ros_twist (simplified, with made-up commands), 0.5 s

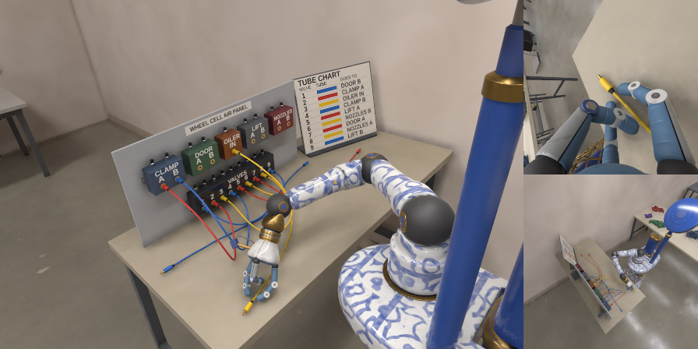R 387 260 27, -20 69 -70, 19 -67 -72, 31, tips 0 28 103, 18 10 146, -18 11 147. Base. Camera -171 672 814, 65 -57 -51, -70 -71 -9

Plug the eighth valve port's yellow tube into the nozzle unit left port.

twist: {linear: {x: -0.006, y: 0.020, z: -0.019}, angular: {x: 0.00, y: 0.00, z: 0.01}}
gripper: {position: 0.035}
thumb: {thumb_x: 0.000, thumb_y: 0.000, thumb_z: 0.000}
index: {index_x: 0.002, index_y: 0.009, index_z: 0.004}
middle: {middle_x: -0.005, middle_y: 0.008, middle_z: 0.003}
cmd_vel: {linear: {x: 0.000, y: 0.000}, angular: {z: 0.000}}
